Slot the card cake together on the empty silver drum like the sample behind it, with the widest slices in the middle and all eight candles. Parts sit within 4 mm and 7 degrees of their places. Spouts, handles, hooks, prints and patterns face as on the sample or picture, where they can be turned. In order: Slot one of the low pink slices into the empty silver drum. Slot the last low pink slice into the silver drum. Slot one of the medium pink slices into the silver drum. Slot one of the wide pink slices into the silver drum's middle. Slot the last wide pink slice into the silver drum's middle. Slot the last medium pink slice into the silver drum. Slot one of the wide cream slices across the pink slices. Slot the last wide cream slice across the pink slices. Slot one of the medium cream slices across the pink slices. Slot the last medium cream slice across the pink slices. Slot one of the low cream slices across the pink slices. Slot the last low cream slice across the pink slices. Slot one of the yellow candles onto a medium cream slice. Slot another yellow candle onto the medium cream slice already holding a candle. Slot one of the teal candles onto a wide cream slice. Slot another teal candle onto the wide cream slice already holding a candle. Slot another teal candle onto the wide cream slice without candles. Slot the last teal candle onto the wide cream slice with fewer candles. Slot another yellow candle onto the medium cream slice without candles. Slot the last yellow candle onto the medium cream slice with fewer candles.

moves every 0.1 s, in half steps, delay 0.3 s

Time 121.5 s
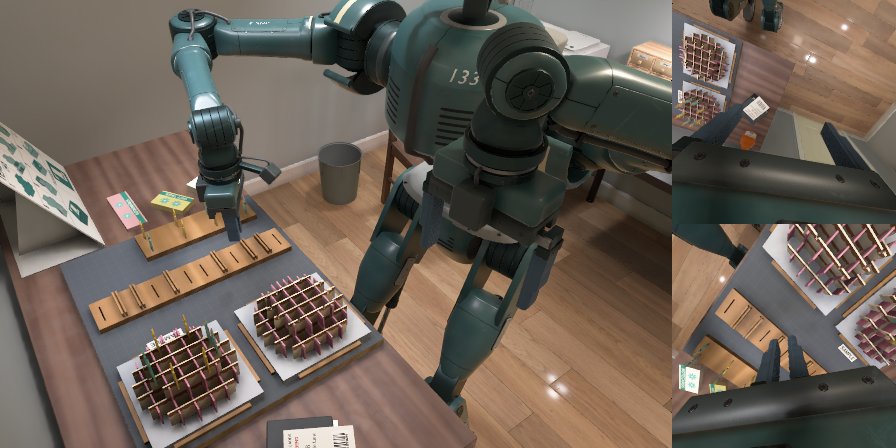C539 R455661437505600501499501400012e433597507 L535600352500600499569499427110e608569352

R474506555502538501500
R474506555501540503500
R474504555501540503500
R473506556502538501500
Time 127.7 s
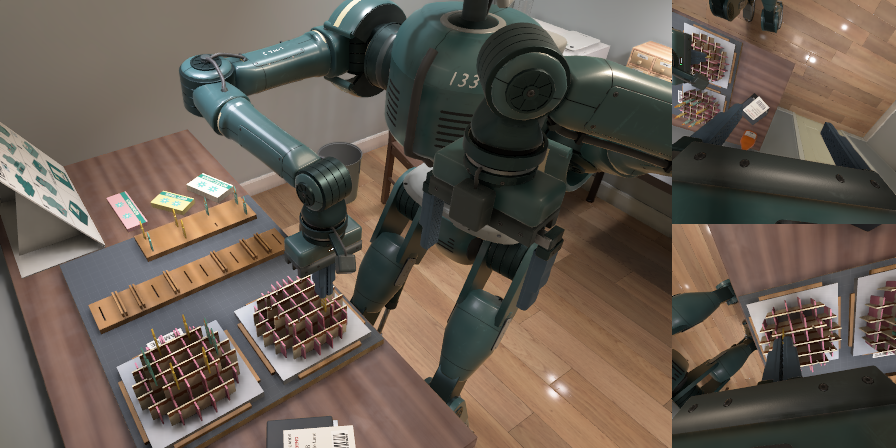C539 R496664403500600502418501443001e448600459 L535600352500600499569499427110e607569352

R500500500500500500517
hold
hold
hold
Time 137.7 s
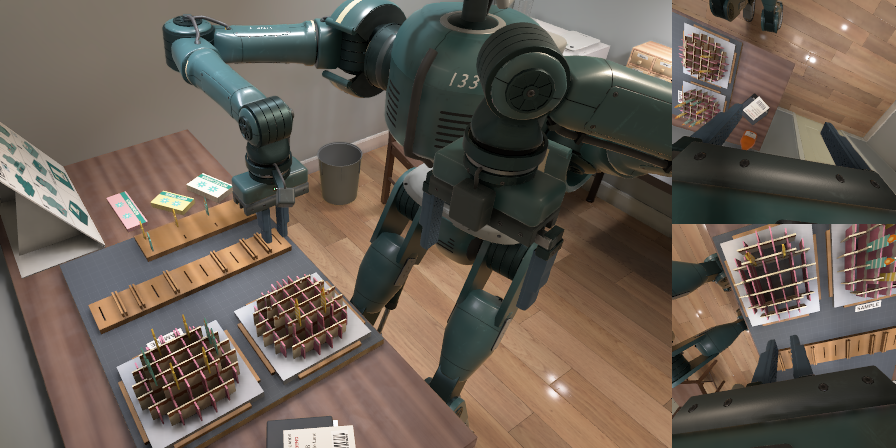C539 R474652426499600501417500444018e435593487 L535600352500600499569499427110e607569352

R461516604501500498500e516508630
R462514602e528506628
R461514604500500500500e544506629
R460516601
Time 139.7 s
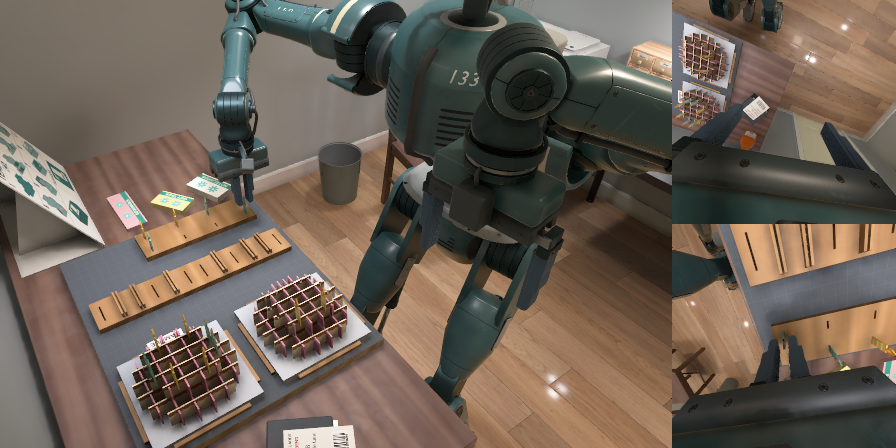C539 R451679484500600500417500444009e452601556 L535600352500600499569499427110e608569352

R500490500
R500474500
R503454495
R508438488
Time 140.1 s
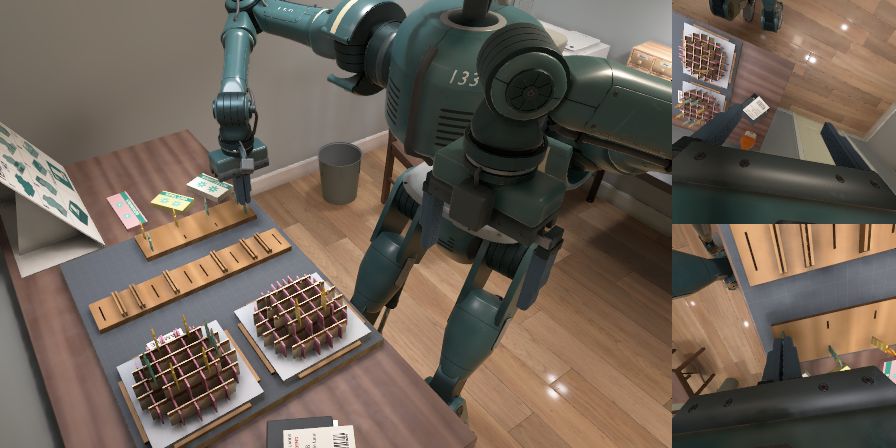C539 R451679484500600500417500444001e452601556 L535600352500600499569499427110e608569352

R520434470
R535442446
R546458425e438492416
R555476412e431488390
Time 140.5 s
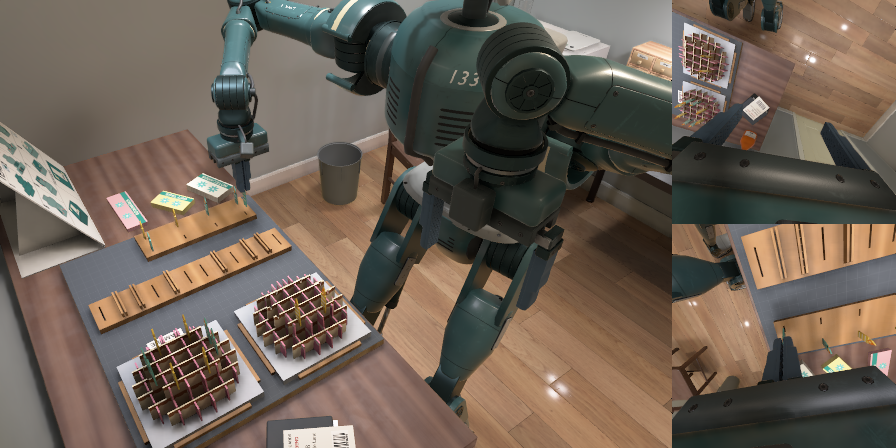C539 R452668482500600500417500444001e453600557 L535600352500600499569499427110e608569352

R558486407e436490375
R558492407e450494367
R560494405e464494362 Le499500502
R560494405e479496360
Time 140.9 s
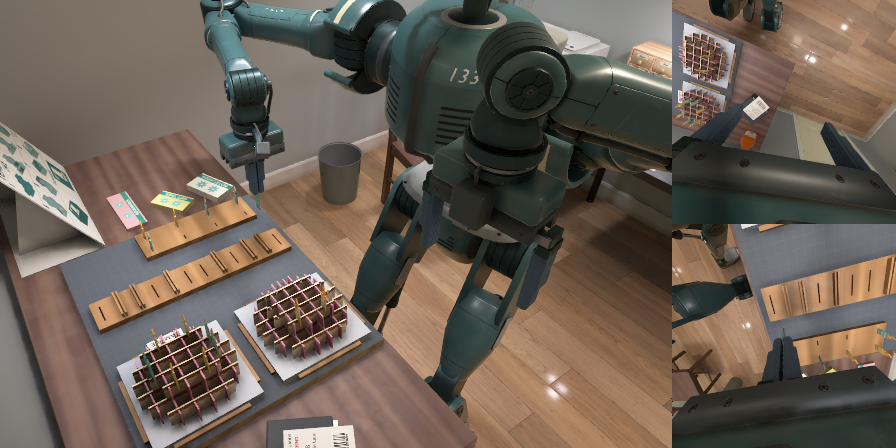C539 R463660465500600500417500444001e442598540 L535600352500600499569499427110e608568352

R560494405e491500363
R561494403e505496367 Le499506497
R561496406
R560494405
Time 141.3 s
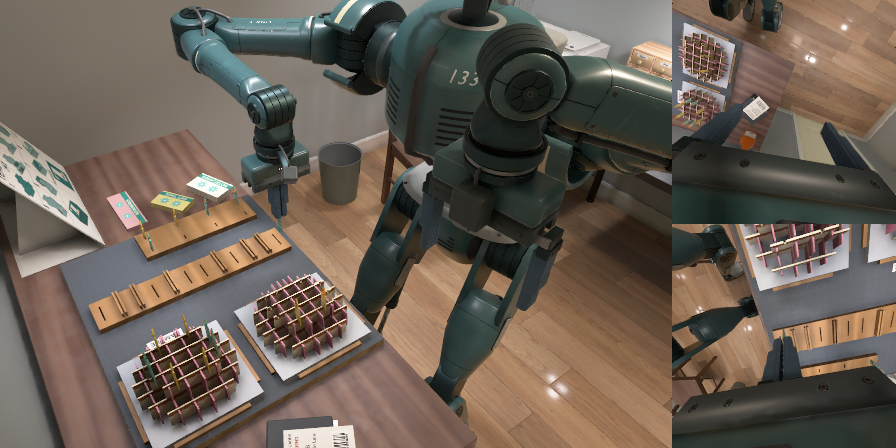C539 R476658445500600501417500444001e433597510 L535601352500600499569499427110e608568352

R557496408
R556500415
R543506435
R525514461
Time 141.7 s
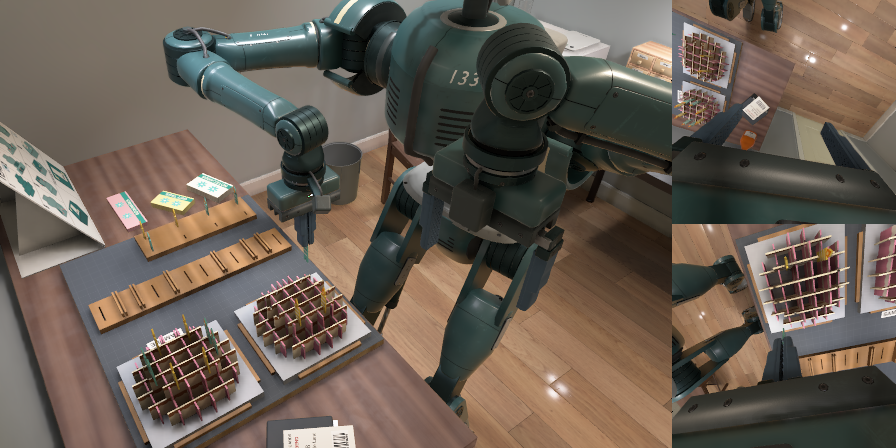C539 R489657424500600501417500444001e437597481 L535600352500600499569499427110e607569352

R509514482
hold
hold
hold
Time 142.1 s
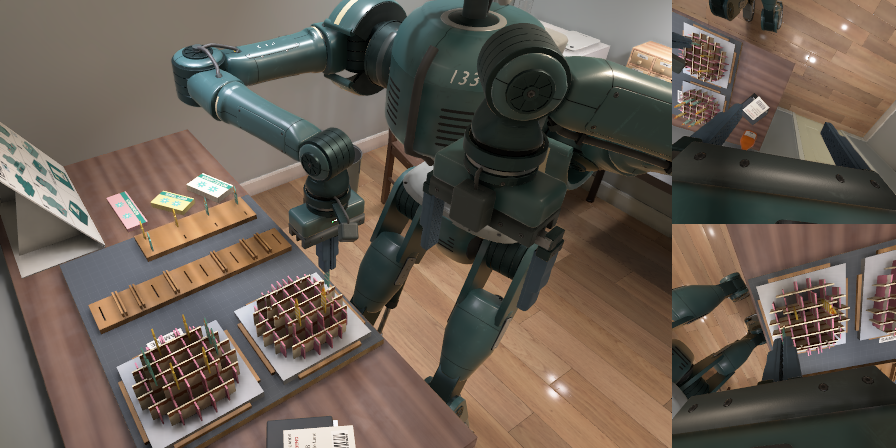C539 R497659412500600501417500444001e444598465 L535601352500600499569499427110e607569352

hold
R500500500501500498500
R501504503499500497500
R499508504498500496500
R498510503
R498510499
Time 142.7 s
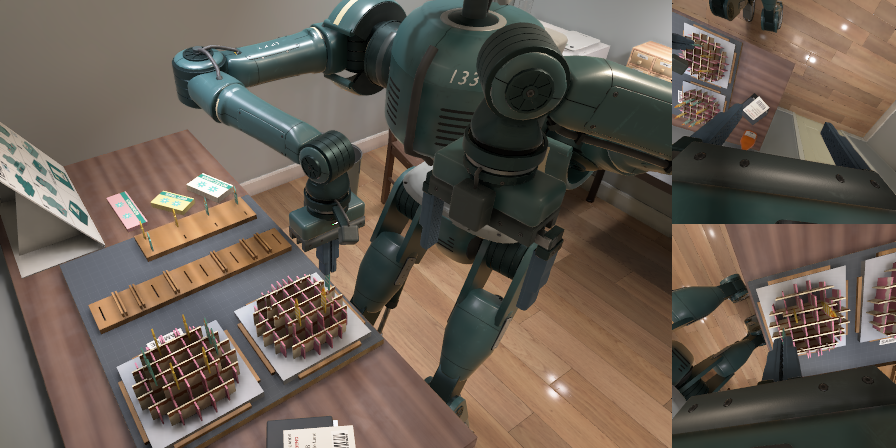C539 R497659412501600500417501444001e444599465 L535600352500600499569499427110e607569352

R501510498
R500510500
R500512500
R500510500
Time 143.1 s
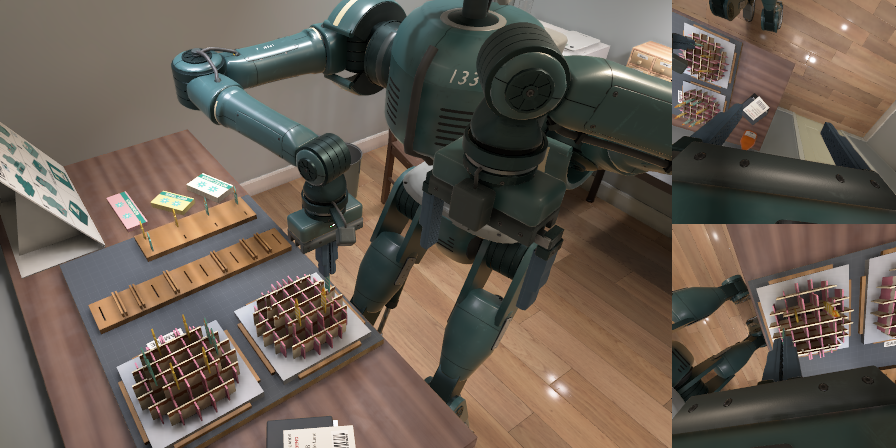C539 R497661412502600500417502444001e443600466 L535600352500600499569499427110e607569352

R500508500
R500506500
hold
hold
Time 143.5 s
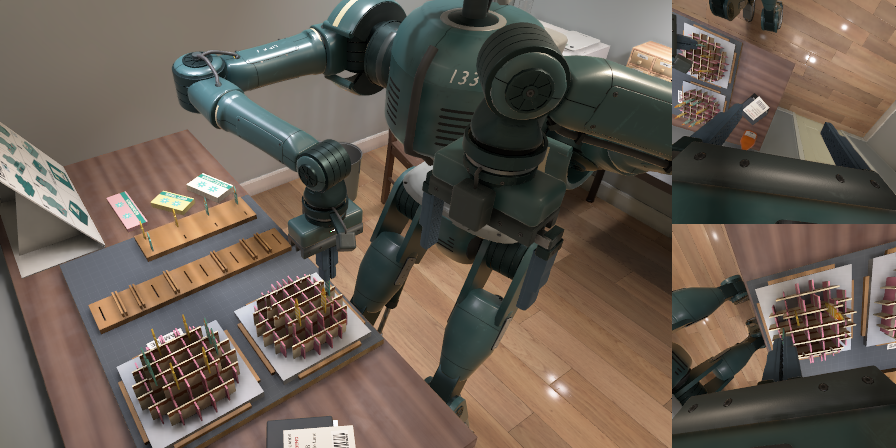C539 R497664412502600499417502444001e443601466 L535600352500600499569499427110e607569352

R500500500500500500517
hold
hold
hold
